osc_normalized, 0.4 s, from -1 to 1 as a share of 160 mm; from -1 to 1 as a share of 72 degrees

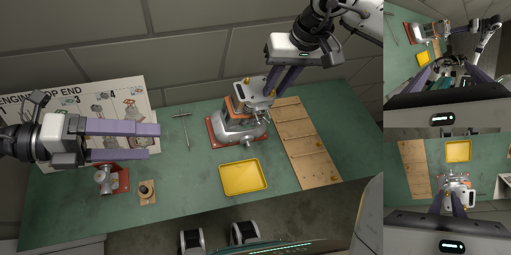R 497 -137 274, -1 0 -100, 16 99 0, 26. L 360 200 334, 0 -94 -34, 1 -34 94, 110. Base. Camera 204 136 708, 44 -7 -90, -14 -99 1

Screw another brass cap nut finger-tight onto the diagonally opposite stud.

[0.000, 0.000, -0.001, 0.003, 0.000, 0.626, 0.60, 0.000, 0.000, 0.000, 0.000, 0.000, 0.000, -0.72, 0.000, 0.000, 0.000]
